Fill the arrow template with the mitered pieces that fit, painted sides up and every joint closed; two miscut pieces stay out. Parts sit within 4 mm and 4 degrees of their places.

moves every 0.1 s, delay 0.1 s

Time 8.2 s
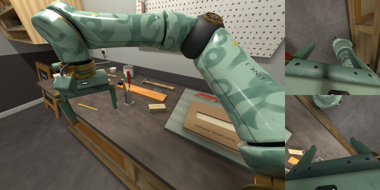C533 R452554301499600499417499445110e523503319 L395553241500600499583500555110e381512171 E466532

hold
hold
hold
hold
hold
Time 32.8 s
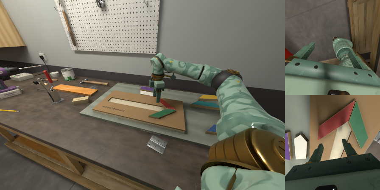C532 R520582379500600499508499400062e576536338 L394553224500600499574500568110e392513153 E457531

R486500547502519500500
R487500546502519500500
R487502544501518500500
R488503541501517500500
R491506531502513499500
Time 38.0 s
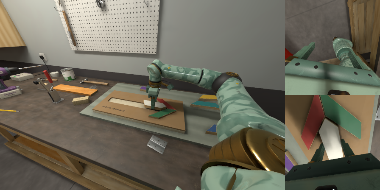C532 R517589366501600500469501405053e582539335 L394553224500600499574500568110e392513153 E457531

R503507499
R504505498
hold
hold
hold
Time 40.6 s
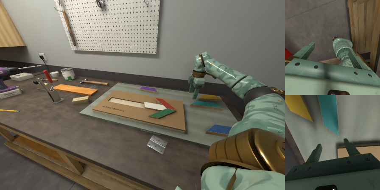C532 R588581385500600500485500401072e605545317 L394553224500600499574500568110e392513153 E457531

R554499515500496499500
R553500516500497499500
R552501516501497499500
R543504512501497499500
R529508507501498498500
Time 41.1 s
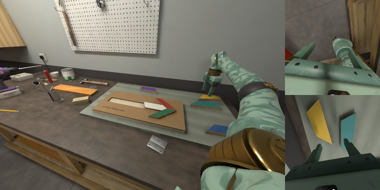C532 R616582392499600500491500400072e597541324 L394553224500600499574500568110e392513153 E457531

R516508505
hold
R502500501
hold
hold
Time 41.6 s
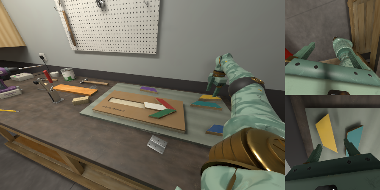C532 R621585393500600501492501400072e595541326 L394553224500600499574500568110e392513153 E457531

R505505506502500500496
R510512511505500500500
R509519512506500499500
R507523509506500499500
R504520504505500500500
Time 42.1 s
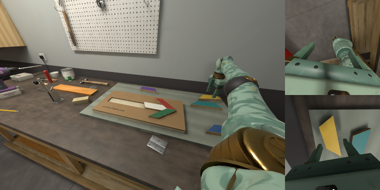C532 R624589397501600506492506400068e592541329 L394553224500600499574500568110e392512153 E457531

R502514501
R500508500
R500504500
hold
hold
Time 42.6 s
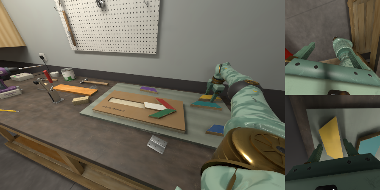C532 R625596398501599510492510401068e595544326 L394553224500600499574500568110e392513153 E457531

R500499499500500500460
R499499500500500500460
R500500500500500500460
R500500500500500500490
R499499499500500500490
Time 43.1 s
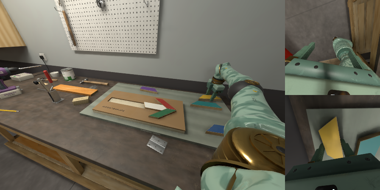C532 R625596398501599510492510401053e595544326 L394553224500600499574500568110e392513153 E457531

R494496498500500500490
R488494496
R482495494
R480499493
R486503495
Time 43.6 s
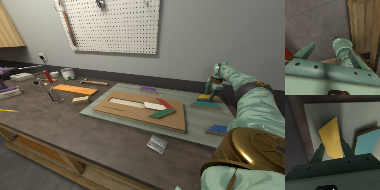C532 R619595397502599511492511401053e602543320 L394553224500600499574500568110e392512153 E457531

R495505497499500501513
R499504499
hold
hold
hold
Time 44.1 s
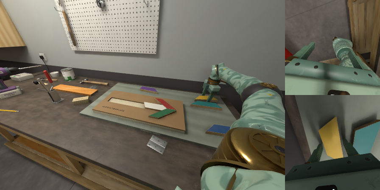C532 R617596396501600510492510401066e603544319 L394553224500600499574500568110e392512153 E457531

R501499500498500500500
R501499500495500500500
R500500500494499500500
R500500500494499500500
R500500500496500500500
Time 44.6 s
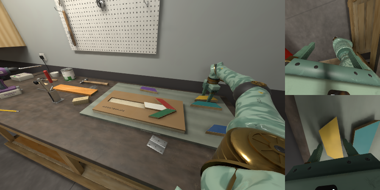C532 R617596396501600503493503400066e598544323 L394553224500600499574500568110e392512153 E457531

hold
hold
R501499499500500500460
R501499499500500500460
R500499500500500500460
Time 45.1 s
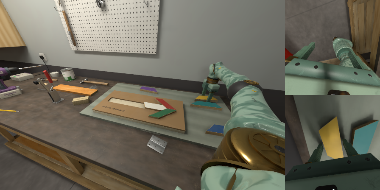C532 R617596396500600500493500400053e595544327 L394553224500600499574500568110e392513153 E457531

R500500500500500500490
R500497500500500500490
R501486499500500500490
R498474499
R486464497500501500500
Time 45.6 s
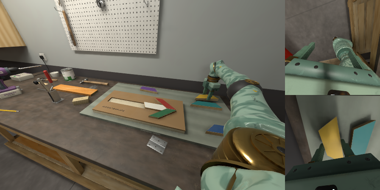C532 R617591396500600501493501400052e595543327 L394553224500600499574500568110e392512153 E457531

R472462495500502499500
R458474493500503500500
R447488491
R442497490499502501500
R441500489499503501500
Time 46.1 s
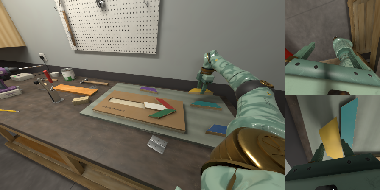C532 R598580393501600501489501401052e599542323 L394553224500600499574500568110e392512153 E457531

R441501489500503501500
R441500489500503501500
R441500489499503501500
R441500490499503501500
R441500490500503501500
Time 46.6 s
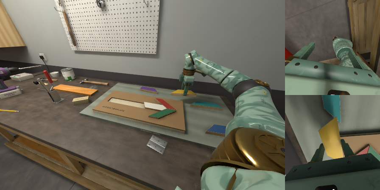C532 R567580388501600501483501401052e598542324 L394553224500600499574500568110e392512153 E457531

R442500489500503500500e481495515 Le500500501
R442500489499502500500
R442499490500502501500
R442501490500503501500
R442500490500503501500
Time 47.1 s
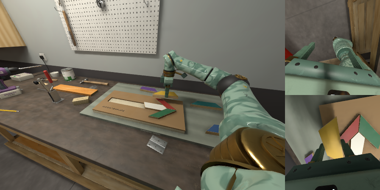C532 R534580383501600501478501403052e584540334 L394554224500600499574500568110e392513153 E457531

R442499490500503501500
R442500490500503501500
R443500490500503500500
R443500490500503500500e457496512
R445502490500502501500
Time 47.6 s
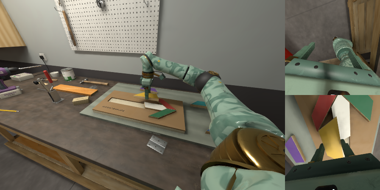C532 R506580379501600500473501404052e568540341 L394553224500600499574500568110e392513153 E457531

R449504491500502501500
R463510494
R479513497501501501500
R492510499
hold
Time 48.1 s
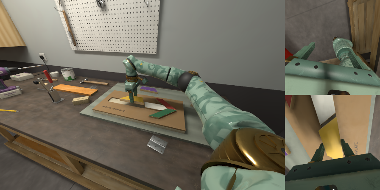C532 R486585376501600501470501405052e550541344 L394553224500600499574500568110e392513153 E457531

R501499499500500500500
R501499499
hold
R504502499
R506504498
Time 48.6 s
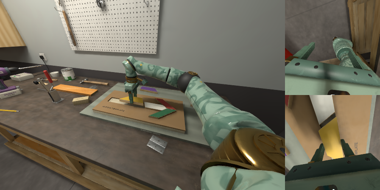C532 R486585376501600501470501405052e550541344 L394553224500600499574500568110e392513153 E457531

R505507498
R502510499
R500510500
R500508500
R502506499
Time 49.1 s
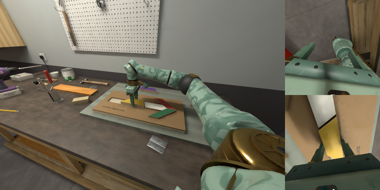C532 R488590375501600501470501405052e552544344 L394553224500600499574500568110e392513153 E457531

R503505498
hold
hold
hold
R501500500500500500515 L494507494500499500500
R501498500 L487515488500498500500e495523490
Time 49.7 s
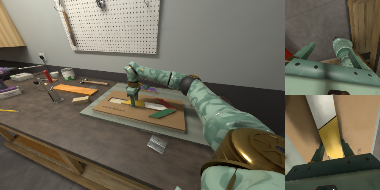C532 R488592375501600501470501405053e553545344 L394554224500600499573500568110e392514152 E457531

R500489499 L480523481500496500500e493537485
R502479500 L475528476500495500500e496542482
R513471503500502500500 L473531473500494500500
R526470506500504500500 L472533473500494500500
R536478509500505500500 L473531474500495501500
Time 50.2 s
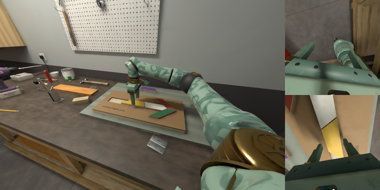C532 R491584376501600501469501405067e554541344 L383566214501600500568500573110e390530145 E457531

R540488510500506500500 L476529476499495501500
R533494508500505500500 L481522482499496501500
R523497505500503500500 L487515488
R512499503 L492508493500499501500
L497503497500499500500
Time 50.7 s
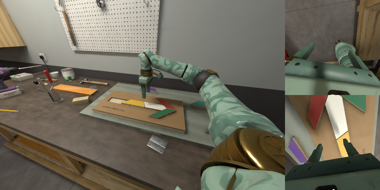C532 R507577380500600501461501408067e567538341 L372579203501600499563500578110e394541137 E457531

hold
hold
L501499500
hold
B502502496
B505506490
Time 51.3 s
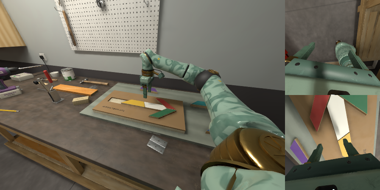C532 R508577380500600501461501408067e567538341 L371580203501600499562500578110e394542137 E457531

B508510483
B512513475
B515517468
B518520462
B521523457
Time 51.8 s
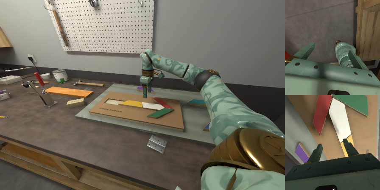C532 R508577380500600501461501408067e567538340 L371580203500600499562500578110e391542138 E457531

B524526452
B526528447
B528529444
B529531442
B529532440
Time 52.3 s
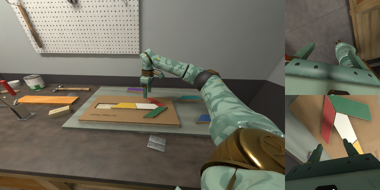C532 R508577380500600501461501408067e567538341 L371580203501600499562500578110e394542137 E457531

B530532439
B530531440
B529530442
R501500500 B527529445
B526528447
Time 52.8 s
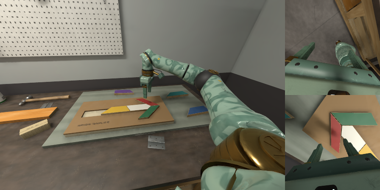C532 R508577380500600501461501408067e567538341 L371580203501600499562500578110e394542137 E457531

B524526452
B521523457
B518520463
B515517469
B512513475
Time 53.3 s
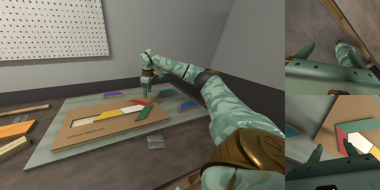C532 R508577380500600501461501408067e567538341 L371580203501600499562500578110e394542137 E457531

B508509482
B504505490
hold
hold
hold
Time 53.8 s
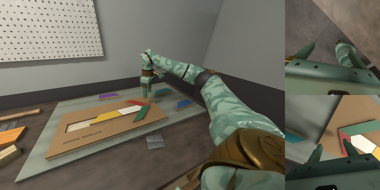C532 R508577380500600501461501408067e567538341 L371580203501600499562500578110e394542137 E457531

hold
R512500500500495500504
R527501499500489500500
R543502499500483500500
R554503499500478500500
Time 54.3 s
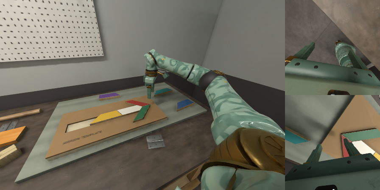C532 R516578380500600501471501404071e572539339 L371580203501600499562500578110e394542137 E457531

R561503500499475500500
R564503499499474500500
R565504499500474499500
R564504499500474499500
R560504499499475499500
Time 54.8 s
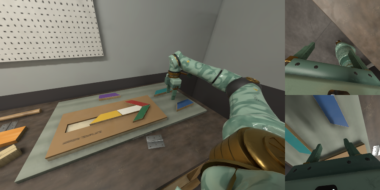C532 R548580379499600501517501401071e593541328 L371580203501600499562500578110e394542137 E457531

R554505500499477499500
R538509500500484499500
R523511500500491500500
R510507500500496500500
hold
